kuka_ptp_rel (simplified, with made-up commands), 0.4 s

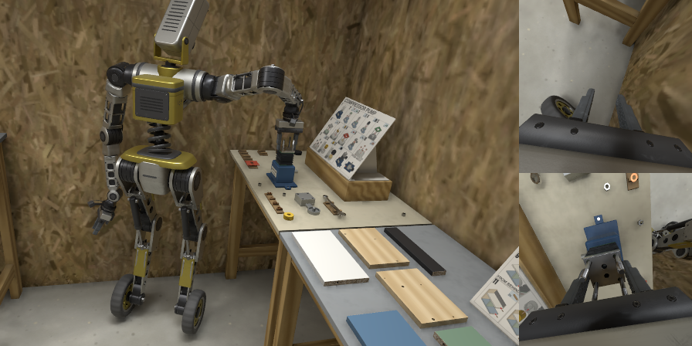R joints 65 137 -85 129 97 -69 -35, 131 -499 957, 0 0 -100, -45 89 0, 60. L joints 9 18 -121 30 44 -32 22, 19 360 421, -22 40 -89, 83 56 4, 40. Torso joints 426. Base. Camera -1457 -647 1448, 92 15 -36, 20 -97 11

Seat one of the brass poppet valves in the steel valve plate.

R: PTP_REL {A1 0.39, A2 0.25, A3 0.54, A4 0.03, A5 0.35, A6 -0.83, A7 -0.15}
R: GRIP(69.7)
L: PTP_REL {A1 0.09, A2 0.14, A3 -0.05, A4 0.32, A5 -0.17, A6 -0.10, A7 0.22}
